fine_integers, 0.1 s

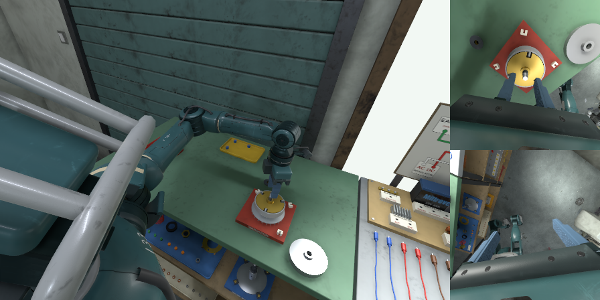R 384 -318 322, 0 0 -100, 0 -100 0, 110. L 464 298 132, 0 0 -100, -17 -99 0, 38. Base. Camera 202 -155 633, 17 80 -58, 98 -18 4
38411,-31758,32162,31409,-28,7,11000,46446,29821,13152,-31265,2617,-11,3812,0,0,0

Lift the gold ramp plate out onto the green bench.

38408,-31748,32160,31409,-28,7,11000,46379,29815,11077,-31353,2481,82,3812,-16,-8,3
